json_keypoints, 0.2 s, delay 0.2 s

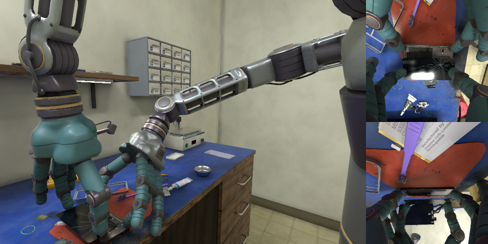R 290 672 31, -51 48 -71, -70 -71 2, 137, tips 0 -85 232, 37 142 224, 0 80 234, -37 138 225. L 235 728 59, 9 -7 -99, -70 -71 -1, 119, tips 0 76 232, 37 -139 225, 0 -71 235, -37 -139 225. Camera -229 556 336, 98 -15 -14, -15 -99 1
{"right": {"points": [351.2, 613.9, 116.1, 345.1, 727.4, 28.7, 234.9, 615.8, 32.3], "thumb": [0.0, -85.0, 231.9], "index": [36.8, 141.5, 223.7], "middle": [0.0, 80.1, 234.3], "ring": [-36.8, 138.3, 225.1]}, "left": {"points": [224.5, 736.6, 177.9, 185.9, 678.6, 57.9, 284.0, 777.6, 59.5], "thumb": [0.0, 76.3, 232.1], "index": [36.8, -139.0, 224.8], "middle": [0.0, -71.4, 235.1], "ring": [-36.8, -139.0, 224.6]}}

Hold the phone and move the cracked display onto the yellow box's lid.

{"right": {"points": [351.4, 614.4, 115.3, 339.9, 722.4, 27.9, 240.2, 621.6, 31.5], "thumb": [0.0, -83.1, 231.8], "index": [36.9, 140.2, 224.2], "middle": [0.0, 73.8, 234.5], "ring": [-36.9, 137.9, 225.4]}, "left": {"points": [233.6, 755.4, 183.1, 208.0, 696.9, 63.9, 287.2, 793.1, 64.8], "thumb": [0.0, 73.4, 232.1], "index": [36.9, -139.2, 224.7], "middle": [0.0, -66.6, 235.0], "ring": [-36.9, -139.1, 224.4]}}
